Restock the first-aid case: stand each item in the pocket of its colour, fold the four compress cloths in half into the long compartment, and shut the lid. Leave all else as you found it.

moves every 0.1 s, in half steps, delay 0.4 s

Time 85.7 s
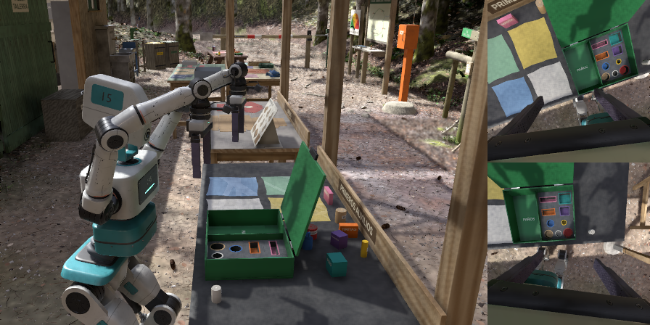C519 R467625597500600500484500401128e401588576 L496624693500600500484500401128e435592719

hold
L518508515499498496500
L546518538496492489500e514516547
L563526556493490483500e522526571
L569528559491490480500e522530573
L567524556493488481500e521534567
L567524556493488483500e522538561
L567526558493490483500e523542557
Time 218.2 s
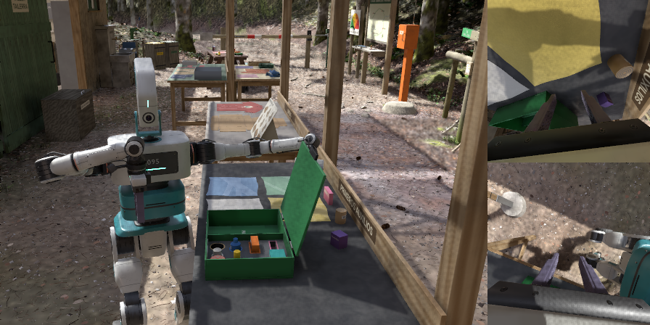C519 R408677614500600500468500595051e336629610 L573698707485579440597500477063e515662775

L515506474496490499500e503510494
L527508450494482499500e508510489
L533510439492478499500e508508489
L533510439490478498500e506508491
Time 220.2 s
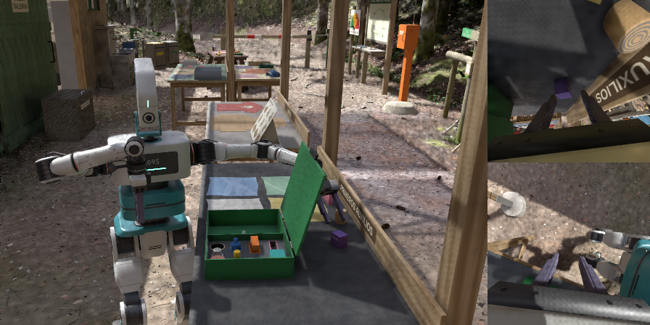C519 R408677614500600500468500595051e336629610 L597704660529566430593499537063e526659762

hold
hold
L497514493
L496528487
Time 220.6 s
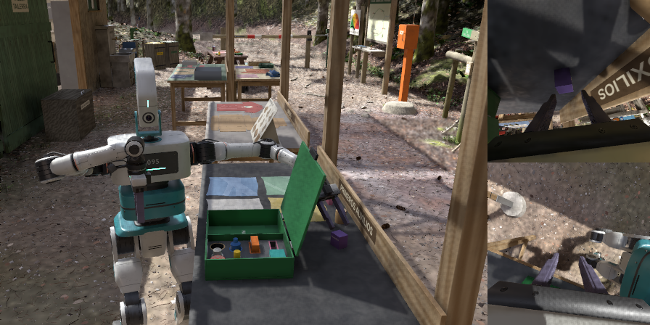C519 R408677614500600500468500595051e336629610 L598704650536565433589499546063e529656756

L498532486
L502532488
L504530490
L504526490
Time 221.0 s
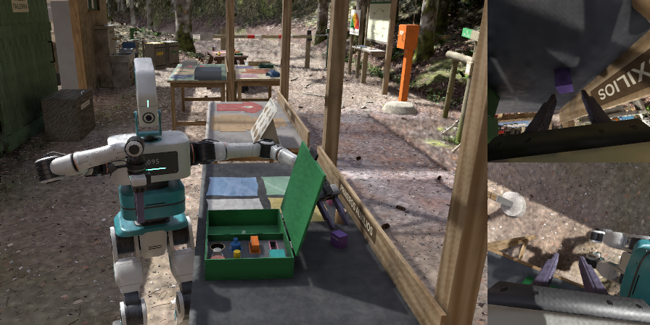C519 R408677614500600500468500595051e336629610 L598705650536564432589499546063e529656756

L503516494
hold
hold
hold
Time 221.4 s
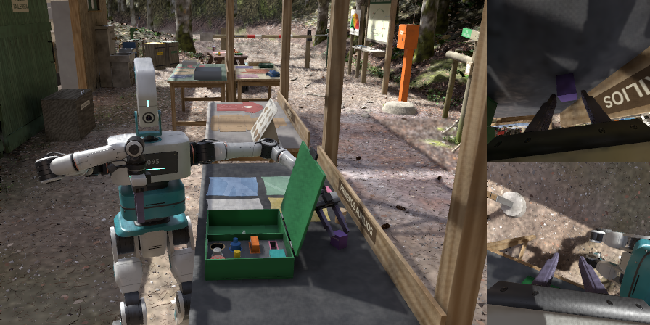C519 R408677614500600500468500595051e336629610 L598712647536564432589500546063e531654752

L500500500500500500497
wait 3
L500500500500500500497
hold
L500500500500500500497
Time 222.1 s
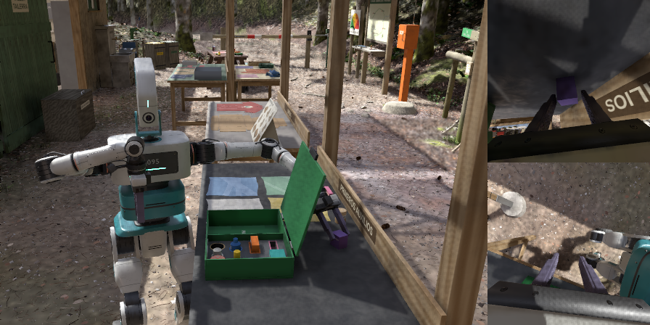C519 R408677614500600500468500595051e336629610 L598714646536564432589499546063e531654751

hold
L500500500500500500497
hold
L500500500500500500497
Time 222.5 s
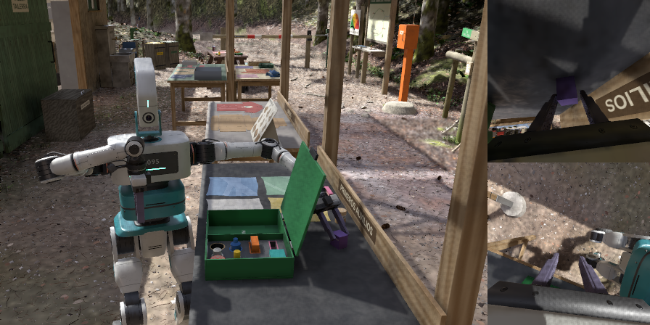C519 R408677614500600500468500595051e336629610 L598714646536564432589499546054e531654751

hold
L500500500500500500497
hold
L500500500500500500497
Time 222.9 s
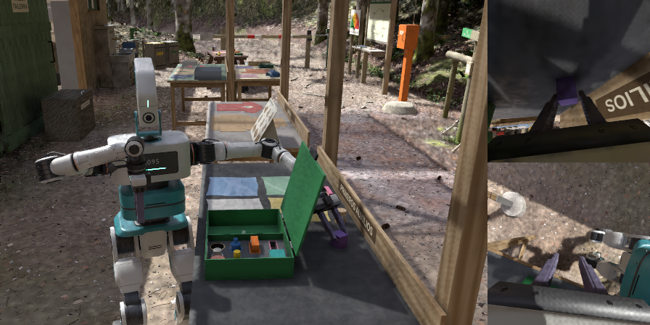C519 R408677614500600500468500595051e336629610 L598714646536564432589499546048e531654751

hold
L500500500500500500497
hold
hold
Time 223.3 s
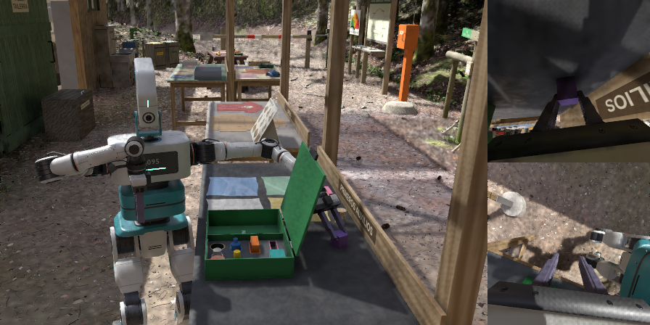C519 R408677614500600500468500595051e336629610 L598714646536564432589500546044e531654751

hold
L503482507
L503466519500502500500
L492466547500514500500
L483476574500526500500e470536554
L477480587498530500500
L473484587498532500500
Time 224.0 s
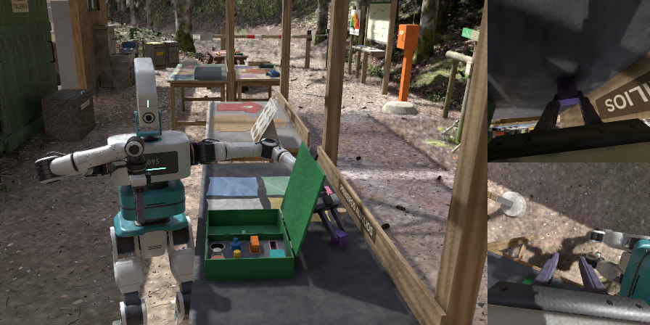C519 R408677614500600500468500595051e336629610 L598713646536564432589499547043e531654752

L471484584500532500500
L465484583500532500500
L458484578500534500500e480520521
L453484573502536500500e485516514
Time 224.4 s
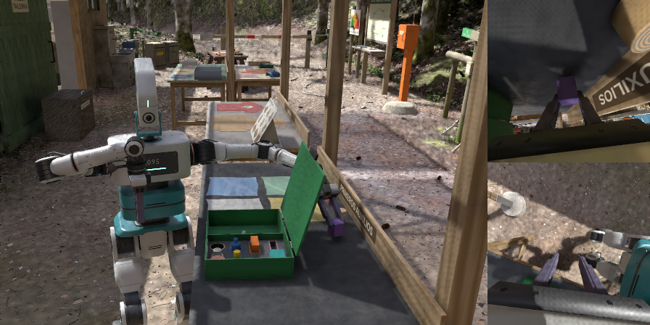C519 R408677614500600500468500595051e336629610 L595707661525564428595499532043e525660762

L451484571502536502500
L449486572502536502500
L449486572500538500500
L447484570500538500500
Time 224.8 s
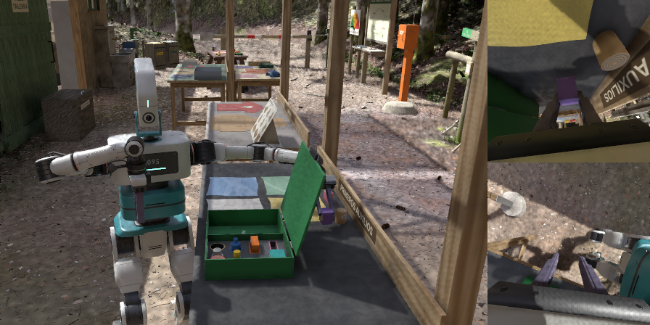C519 R408677614500600500468500595051e336629610 L588703679507564423600499508043e519666770

L442484563502534500500e495500507
L433484549502532500500
L420486529502526500500
L409486511502520502500
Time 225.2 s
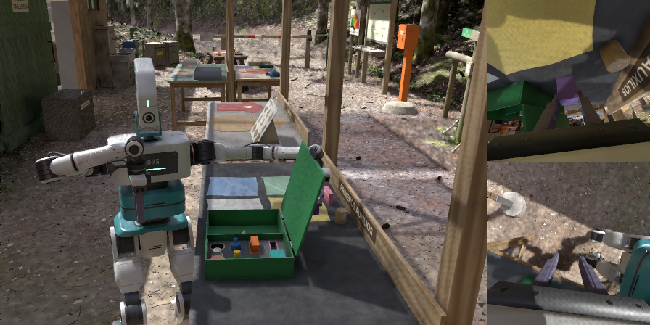C519 R408677614500600500468500595051e336629610 L577699695486564424598499481043e517666772

L404486502502516502500e458520531
L403486497500514502500
L403486496500514502500
L405486496500516502500e458490533
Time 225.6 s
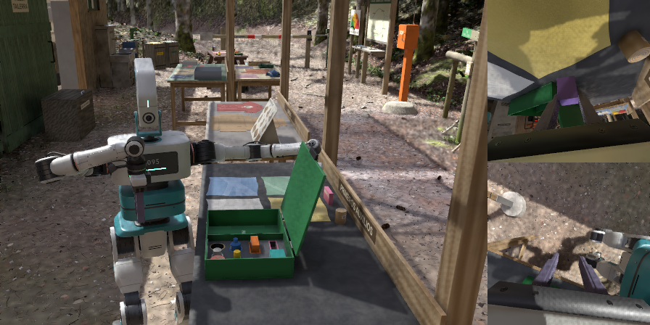C519 R408677614500600500468500595051e336629610 L562696705470564430591498459043e513667776

L406486494500516500500e462484530
L409486486502514502500e468496521
L426490461500504502500
L448494434500494502500
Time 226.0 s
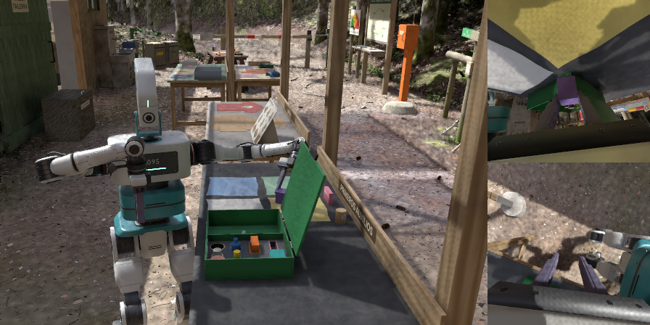C519 R408677614500600500468500595051e336629610 L541693705462564434586499449043e503670783

L468498417500486502500
L479500407500482502500
L486502404500482500500e531494483
L488502405500482500500e536496480
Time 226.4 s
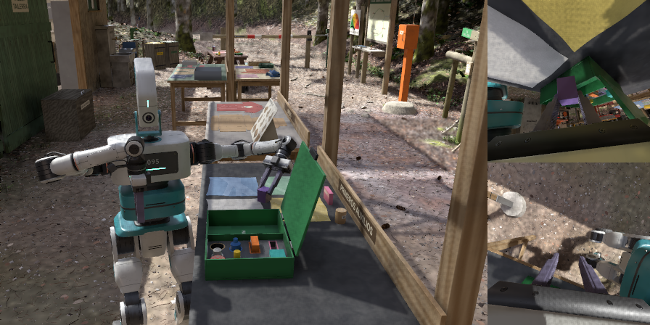C519 R408677614500600500468500595051e336629610 L522690701457564437582499442043e496669789

L488500403498480502500
L488502403498480502500
L488502405500480500500
L490502405500480500500e556474457
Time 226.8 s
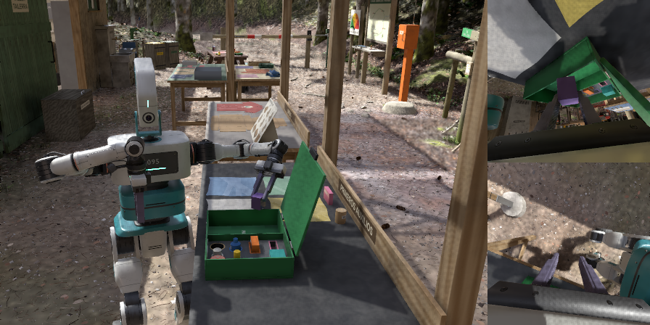C519 R408677614500600500468500595051e336629610 L516690682464565433588499452043e500668787

L495502410498480500500
L499502415498482500500
L500502419500482500500
L502502419498482500500
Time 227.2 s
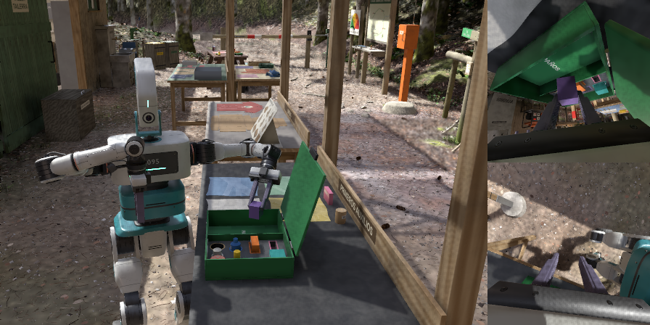C519 R408677614500600500468500595051e336629610 L513690661473565429593500464043e510663780

L504502419498482500500
L504504419500482500500
L504502417498484500500
L502502419498484500500
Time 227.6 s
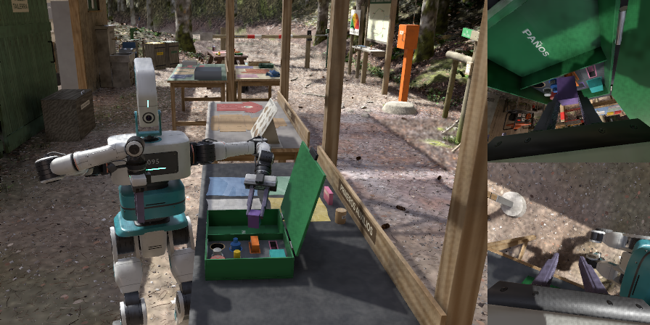C519 R408677614500600500468500595051e336629610 L512691643483565426597500477043e522656768

L501504421500482500500
L503506421500482500500
L504512430498484500500
L502520441498488500500e507490434
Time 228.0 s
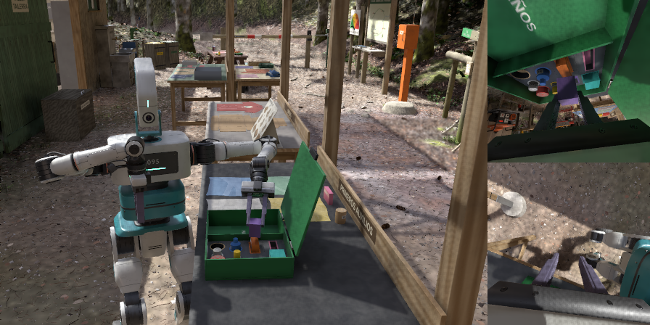C519 R408677614500600500468500595051e336629610 L512692625492564424599500489043e531651751

L503530462
L502536478
L500544488500498498500
L501540492
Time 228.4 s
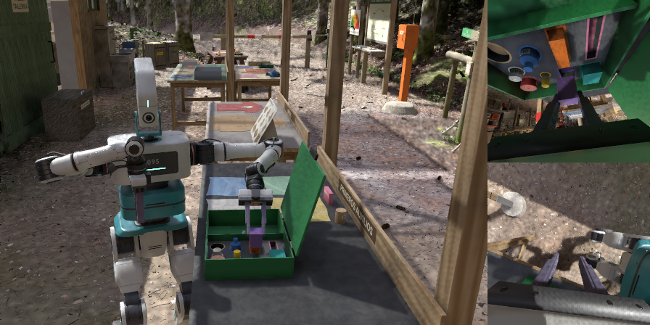C519 R408677614500600500468500595051e336629610 L512693609501564423600500501043e536649732

L501524496500500500500
L500508500
hold
L500500500
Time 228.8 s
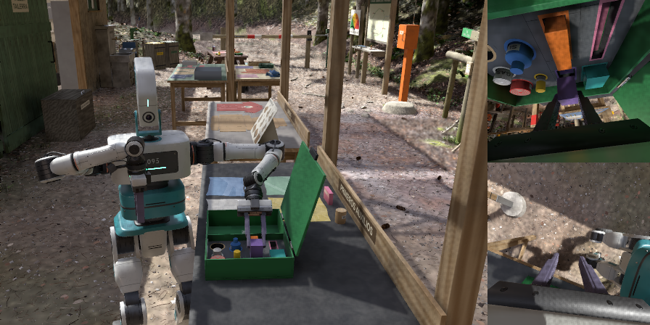C519 R408677614500600500468500595051e336629610 L513701603504564423600499505043e537649724

hold
L502504498
L504508499
L502510498
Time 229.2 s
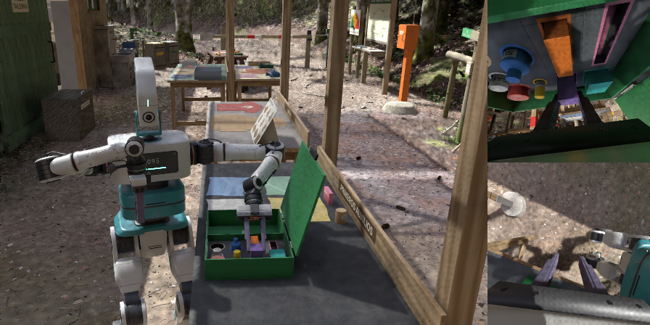C519 R408677614500600500468500595051e336629610 L512705602504564423600499505043e537650723

L502510500
L500512500
L500512500
L500512500
L500510500
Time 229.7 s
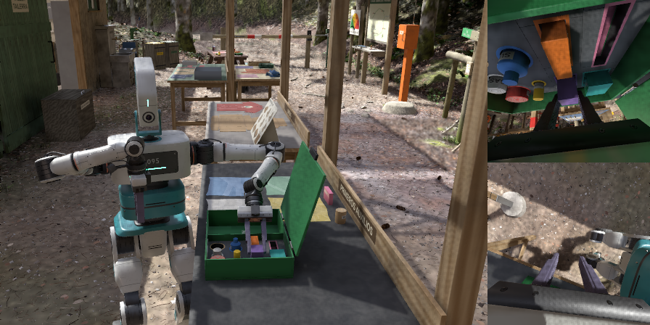C519 R408677614500600500468500595051e336629610 L513706602504564423600500505043e537650723

L500510500
L500510500
L500512500
L500512500
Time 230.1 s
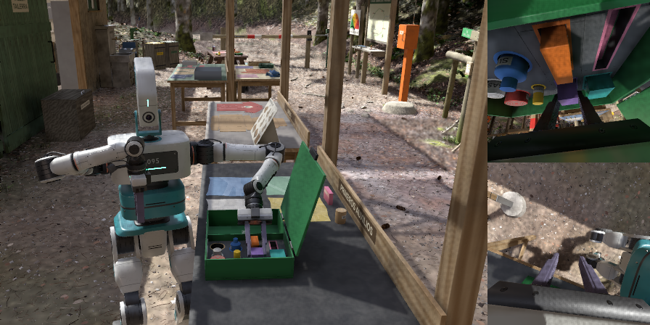C519 R408677614500600500468500595051e336629610 L513709602504564423600499505043e537651723

L500510500
L500510500
hold
L500500500
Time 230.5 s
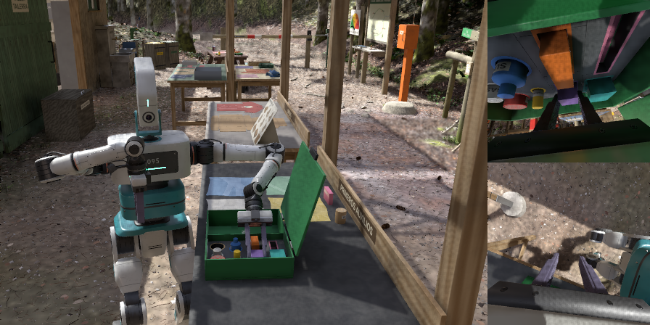C519 R408677614500600500468500595051e336629610 L513711602504564423600499505043e537652722

hold
hold
hold
hold
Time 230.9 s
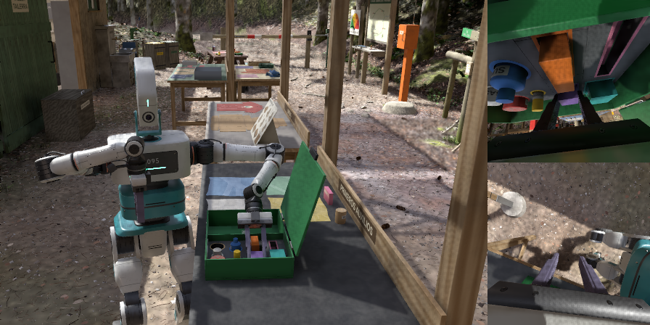C519 R408677614500600500468500595051e336629610 L513712602504564423600499505043e537652722

hold
L500500500500500500506
hold
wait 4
L499478506
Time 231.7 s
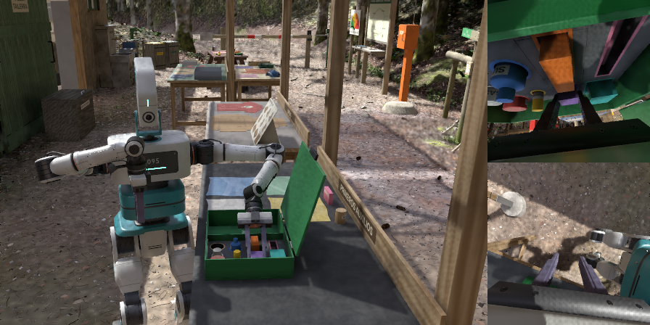C519 R408677614500600500468500595051e336629610 L513712602504564423600499505043e537652722

L500456514
L501448520
L499454528502500500500
L501464551506506499500
L503476576513512498500
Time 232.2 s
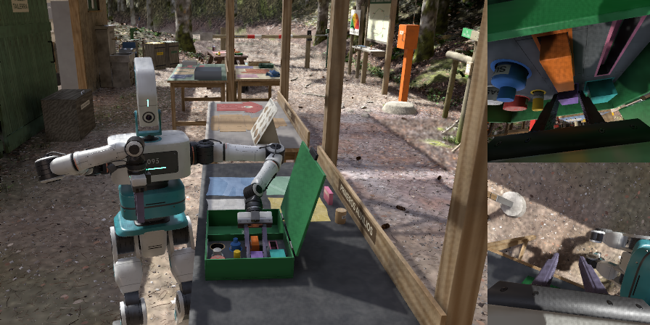C519 R408677614500600500468500595051e336629610 L513710602504564423600499505049e537652723

L503484590514514498500
L502490592516514501500
L504494594516516501500
L504494594516516501500
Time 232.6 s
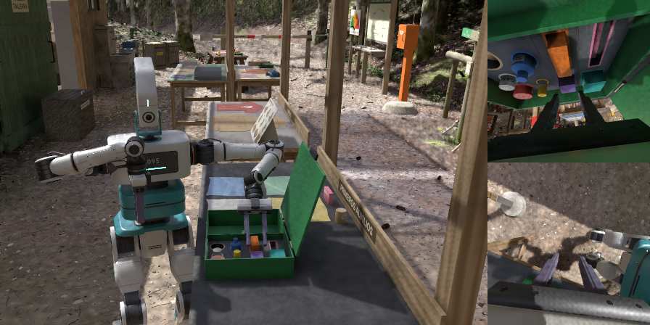C519 R408677614500600500468500595051e336629610 L513700610503566425600499503049e536650731

L502494594514514498500e468512570
L504494594514514498500e466516567
L506494594516514501500e465516561
L510496595516514501500e464516555
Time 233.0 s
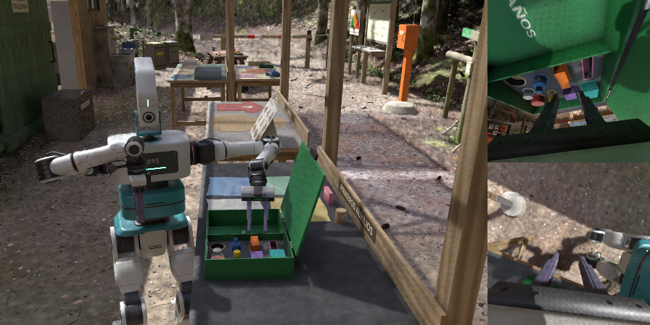C519 R408677614500600500468500595051e336629610 L514698630496574432600499492049e532650749

L512500595512512500500e456518557
L514502594510510500500e452518557
L514502594510510500500e450512552
L516502594513510498500e454514545
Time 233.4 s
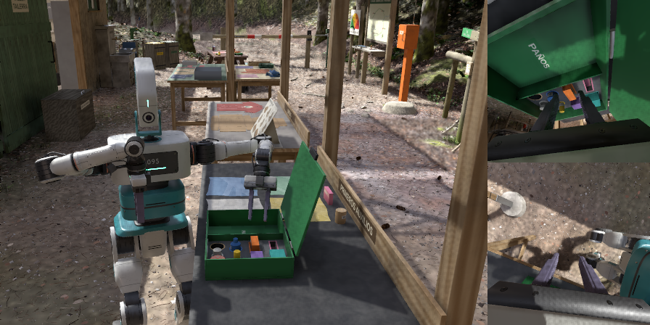C519 R408677614500600500468500595051e336629610 L515696650489580441598499481049e524653764

L518502594513508498500e452514542
L518502594510508500500e451514538
L519502592510508500500
L519504592510508500500
